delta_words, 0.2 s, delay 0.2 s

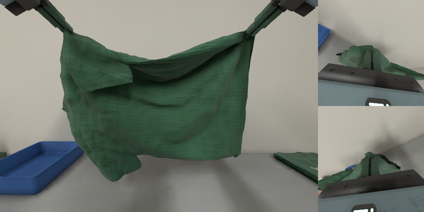R 271 -164 381, -23 48 85, 91 42 0, 4. L -265 -165 379, 23 47 85, 91 -42 -1, 3. Base. Head 0 9. Camera 462, 0 15 99, 100 0 0

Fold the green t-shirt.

R up 1 near 1 tipaway 0 open 2 L up 1 near 2 tipaway 0 close 2 B400458502
